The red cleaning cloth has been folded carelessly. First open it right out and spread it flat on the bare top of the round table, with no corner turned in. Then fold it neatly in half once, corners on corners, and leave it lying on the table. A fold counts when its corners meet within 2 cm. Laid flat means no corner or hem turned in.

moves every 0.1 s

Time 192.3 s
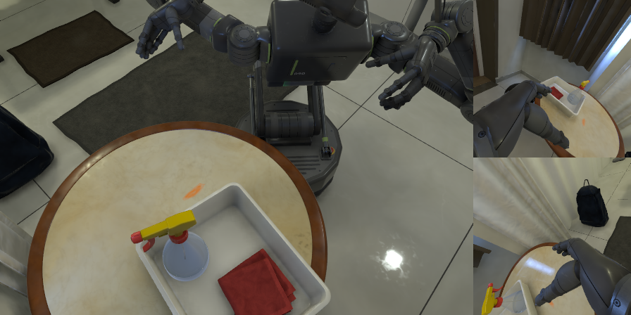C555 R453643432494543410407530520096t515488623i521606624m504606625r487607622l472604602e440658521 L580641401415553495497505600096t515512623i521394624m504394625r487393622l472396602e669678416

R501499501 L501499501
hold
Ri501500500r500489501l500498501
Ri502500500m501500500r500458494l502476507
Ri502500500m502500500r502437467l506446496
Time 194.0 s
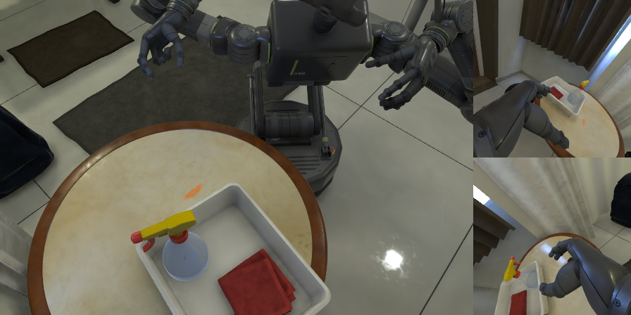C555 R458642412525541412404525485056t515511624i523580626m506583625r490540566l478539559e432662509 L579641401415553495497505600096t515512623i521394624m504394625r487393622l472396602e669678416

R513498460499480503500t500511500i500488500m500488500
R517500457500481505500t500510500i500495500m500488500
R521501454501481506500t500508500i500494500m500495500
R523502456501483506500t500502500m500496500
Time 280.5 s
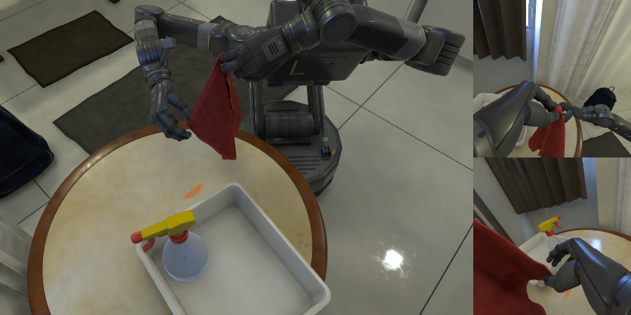C555 R471673391573552456453492412022t515528624i524565625m506564625r490541566l478539559e430676507 L495623396439567543564509577000t514463626i523452625m507450626r490457556l478458551e609628412

R503499504t500504500i500496500m500496500
Rt500504500i500495500m500495500
R502499503t500504500i500495500
Rt500504500i500495500m500495500
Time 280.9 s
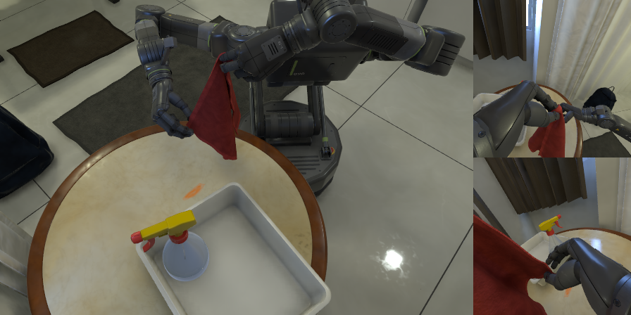C555 R471673392573552456453492412011t515533624i524559625m506558625r490541566l478539559e430676507 L495623396439567543564509577000t514463626i523452625m507450626r490457556l478458551e609628412

Rt500504500i500495500m500495500
Rt500504500i500495500m500495500
Rt500504500i500495500m500495500
Rt500504500i500495500m500495500
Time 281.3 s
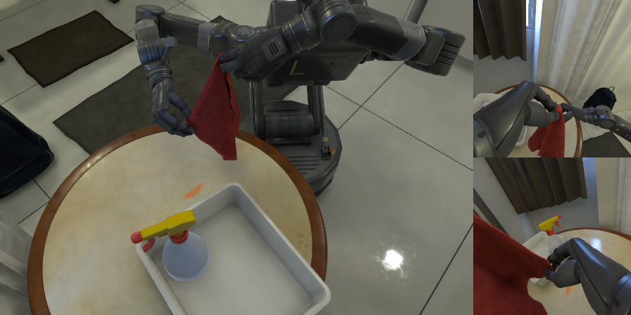C555 R471673392573552456454492412001t516537624i524554626m506552625r490541566l478539559e430676508 L495623396439567543564509577000t514463626i523452625m507450626r490457556l478458551e609628412

Rt499504500i500495500m500495500
Rt499505500i500494499m500495500
Rt500506500
Rt500507499i499497499m499497499
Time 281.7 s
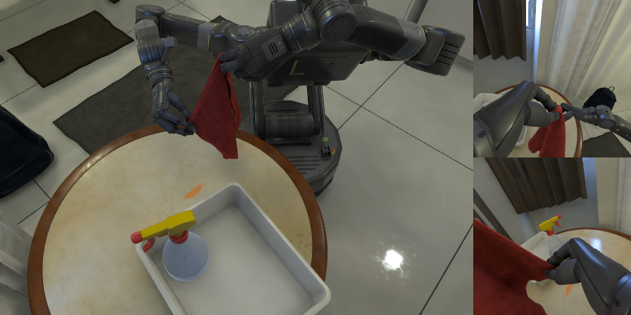C555 R471673392573552456453492412000t515537626i525549625m507551627r490541566l478539559e430676508 L495623396439567543564509577000t514463626i523452625m507450626r490457556l478458551e609628412

Rt500511497i498495498m499494497r500500499
Rt501516494i497493497m499491495r500500497l501501498
Rt502520492i497491496m499489494
Rt502520493r500500497l501501497
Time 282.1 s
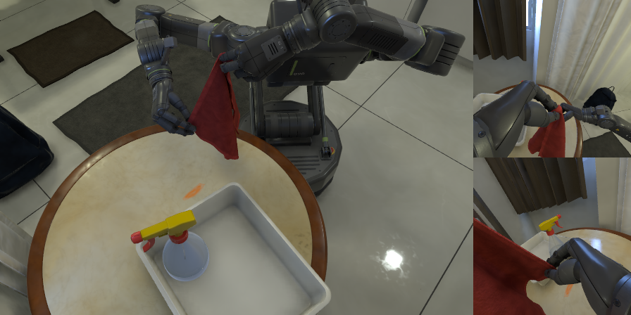C555 R471673392573552456454492412000t515538625i525548625m508550627r490541563l479540557e430676508 L495623396439567543564509577000t514463626i523452625m507450626r490457556l478458551e609628412

Rr500500497
Rl500500498
Rr500500497l500500498
Rl500500498
R500498500r500501497l500501498
R495493497500501501500l500501498 L501501500500499501500
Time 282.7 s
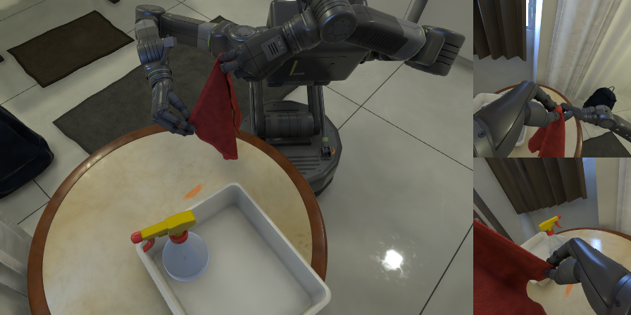C555 R471672392573553456453492412000t515538626i525548625m508551627r490541559l479541553e430676507 L495623396439567543563509577000t514463626i523452625m507450626r490457556l478458551e609628412

R488486492499502502500r500501497l500501498 L500505498500497501500e503497502
R480478487499504503500l500501498 L500509495500494501500
R474472483499505504500r499501498 L500511494500493502500
R470468480499505505500 L500513493500492503500
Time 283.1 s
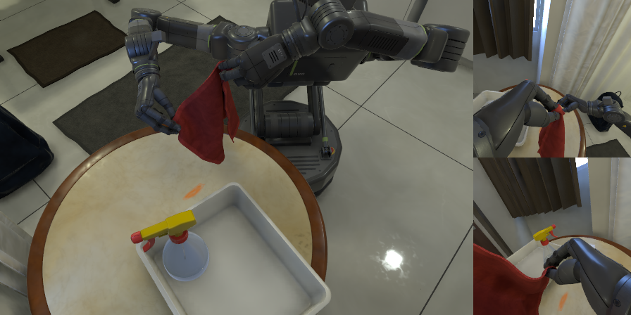C555 R461664386568555452449489415000t515538626i525548625m508551627r490542556l478542551e428675501 L494627393434565538557510582000t514462626i523452625m507450626r490457556l478458551e612627412

R467466477498506505500r500501499 L500515491500490503500
R467469474498507505500 L499518489500489503500
R468473471498508505500r500501500 L498521488500489503500
R472482467498508505500 L497526486500488503500
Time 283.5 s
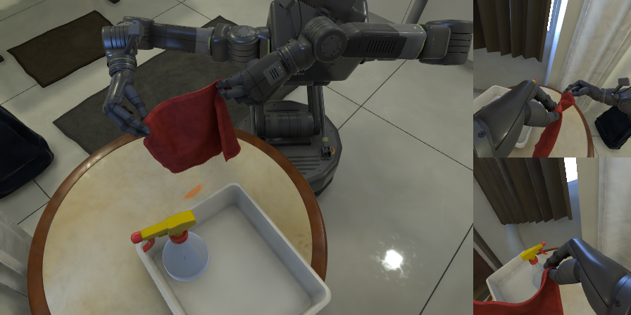C555 R447652374559559445442483420000t515538626i525548625m508551627r490543556l478542551e425672488 L493636388426562527543512589000t514462626i523452625m507450626r490457556l478458551e615625414

R477490464498508506500 L497530483500487503500
R482499463498507506500 L497533481500487503500e493495504
R487505463498507505500 L497533481500488503500e492507495
R491508467498506504500 L497530484500490503500e491515489
